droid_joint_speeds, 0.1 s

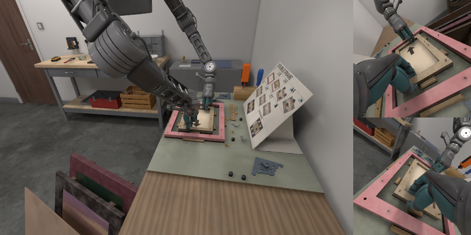R joints 49 20 -114 77 95 -23 -61, 289 19 878, -3 0 -100, -26 97 0, 17, tips 15 31 124, 24 62 126, 6 63 125, -10 43 56. L joints 2 54 -53 89 91 -30 -77, 295 253 876, -2 -1 -100, -27 96 0, 17, tips 15 -30 124, 24 -62 126, 6 -62 125, -10 -43 56. Torso joints 650. Base. Camera 598 -671 1392, -41 75 -52, 89 45 -5

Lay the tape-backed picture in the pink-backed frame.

[0.00, 0.00, 0.00, 0.00, 0.00, 0.00, 0.00, 0.83, 0.000, -0.041, 0.010, 0.009, 0.031, 0.011, 0.001, 0.031, 0.010, 0.000, 0.000, 0.000, 0.00, 0.00, 0.00, 0.00, 0.00, 0.00, 0.00, 0.83, 0.000, 0.041, 0.010, 0.009, -0.040, 0.010, 0.000, -0.020, 0.010, 0.000, 0.000, 0.000, 0.000, 0.000, 0.000, 0.00]
